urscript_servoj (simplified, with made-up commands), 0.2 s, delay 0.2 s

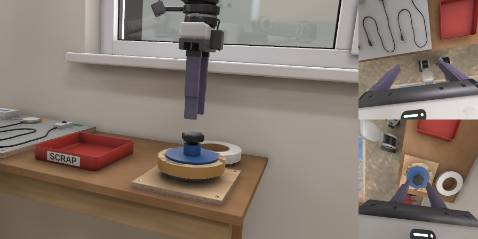R joints 104 58 -100 99 -83 91 124, 467 -316 151, 0 0 -100, 99 11 0, 57. L joints 93 51 -76 127 -79 101 -102, 341 185 181, 0 0 -100, 0 -100 0, 128. Torso joints 317. Base. Camera -161 -528 253, 92 36 -18, 37 -93 6
right: servoj([1.8148, 1.0197, -1.7421, 1.7335, -1.4423, 1.5856, 2.1638])
right: rq_move(141)
left: servoj([1.6194, 0.8823, -1.3337, 2.2232, -1.3775, 1.7689, -1.7779])
left: rq_move(0)
set_torso([0.317])
set_base([0.000, 0.000, 0.0000])

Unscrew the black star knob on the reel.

right: servoj([1.7859, 1.0219, -1.8041, 1.7465, -1.4718, 1.5033, 2.4443])
left: servoj([1.6179, 0.8825, -1.3350, 2.2236, -1.3796, 1.7676, -1.7782])
